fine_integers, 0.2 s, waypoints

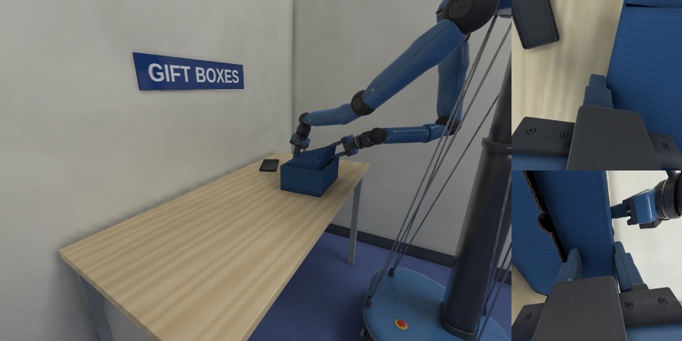R 496 -63 171, 91 2 -41, 41 1 91, 46. L 691 -58 129, 34 -20 -92, -94 -2 -34, 0. Base. Camera 156 1139 471, 53 -79 -31, -83 -55 -4
49636,-6301,17140,15022,15302,9922,4552,69127,-5750,12871,-20895,21280,-5945,0,0,0,0

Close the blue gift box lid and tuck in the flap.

49712,-6245,16989,14955,15238,9981,4494,69082,-5753,12770,-20892,21313,-5911,0,5,2,-5
